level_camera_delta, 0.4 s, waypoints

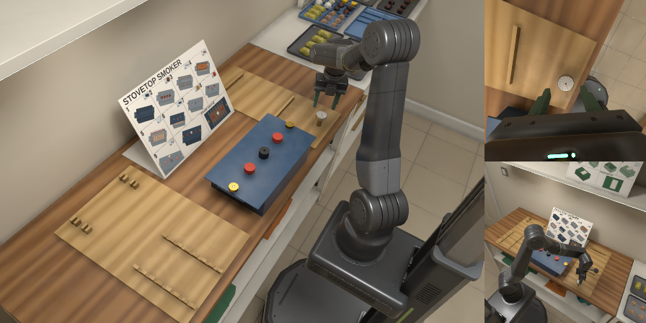R 366 924 1104, 0 100 -1, 99 0 -13, 58. Base. Camera 1036, 5 75 66, 100 -7 0

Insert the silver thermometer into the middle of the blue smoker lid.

R501553500500499500500 B500500500
